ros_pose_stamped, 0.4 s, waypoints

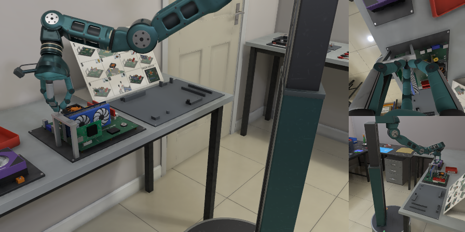R 592 198 150, 0 0 -100, 28 -96 0, 9, tips 0 -12 152, 10 6 152, -12 7 152. Base. Camera 17 1042 579, 21 -88 -43, -97 -25 2
pose: {position: {x: 0.5916, y: 0.1984, z: 0.1501}, orientation: {x: 0.990, y: 0.141, z: 0.001, w: 0.001}}
gripper: {position: 0.0086}
thumb: {thumb_x: 0.0000, thumb_y: -0.0122, thumb_z: 0.1521}
index: {index_x: 0.0104, index_y: 0.0060, index_z: 0.1521}
middle: {middle_x: -0.0118, middle_y: 0.0068, middle_z: 0.1519}
base: {forward: 0.0000, left: 0.0000, turn_left: 0.000}

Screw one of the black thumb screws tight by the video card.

pose: {position: {x: 0.5916, y: 0.1984, z: 0.1441}, orientation: {x: 0.991, y: 0.136, z: -0.003, w: -0.001}}
gripper: {position: 0.0000}
thumb: {thumb_x: 0.0000, thumb_y: -0.0029, thumb_z: 0.1475}
index: {index_x: -0.0007, index_y: -0.0001, index_z: 0.1461}
middle: {middle_x: -0.0006, middle_y: 0.0003, middle_z: 0.1454}
base: {forward: 0.0003, left: 0.0000, turn_left: 0.000}
